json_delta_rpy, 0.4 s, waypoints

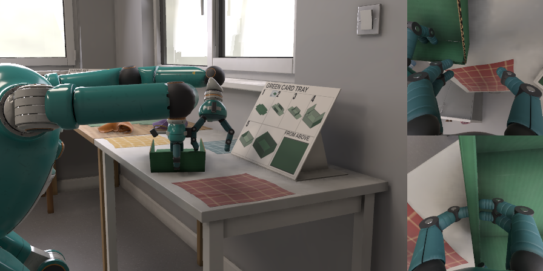R 513 -24 10, -1 0 -100, 32 95 0, 7, tips 0 -11 128, 12 13 131, -12 13 131. L 618 -58 82, -20 -38 -90, 95 -32 -7, 79, tips 0 49 145, 12 -48 146, -12 -48 147. Base. Camera 65 -1405 365, 36 92 -17, 93 -36 -1

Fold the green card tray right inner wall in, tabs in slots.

{"right": {"position": {"x": 0.6, "y": 1.0, "z": 1.8}, "grip": 0.08, "thumb": {"thumb_x": 0.0, "thumb_y": -2.0, "thumb_z": 0.1}, "index": {"index_x": 0.0, "index_y": 2.1, "index_z": 0.3}, "middle": {"middle_x": 0.0, "middle_y": 2.1, "middle_z": -0.2}}, "left": {"position": {"x": 2.6, "y": 4.8, "z": 8.7}, "rotation": {"roll": 0.2, "pitch": -1.7, "yaw": -0.1}, "grip": 1.00, "thumb": {"thumb_x": 0.0, "thumb_y": 26.9, "thumb_z": 0.1}, "index": {"index_x": 0.0, "index_y": -35.0, "index_z": -2.9}, "middle": {"middle_x": 0.0, "middle_y": -25.7, "middle_z": 0.1}}, "base": {"forward": 0.1, "left": 0.0, "turn_left": 0.0}}
